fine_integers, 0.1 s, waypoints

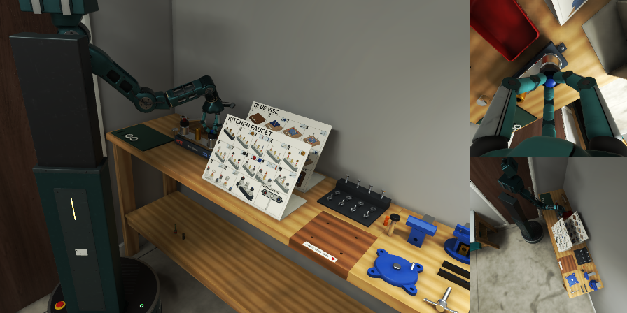R 260 -512 144, 0 0 -100, -91 42 0, 16, tips 0 -14 152, 16 9 152, -15 9 152. Base. Camera -1285 -526 791, 89 -6 -45, -4 -100 5
26002,-51237,14400,16878,-26463,47,1622,0,-1382,15154,1562,902,15231,-1504,868,15202,0,0,0

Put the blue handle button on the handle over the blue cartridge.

26012,-51250,14329,16975,-26397,35,2392,0,-1899,15156,1851,1074,15228,-1792,1040,15195,34,1,-5
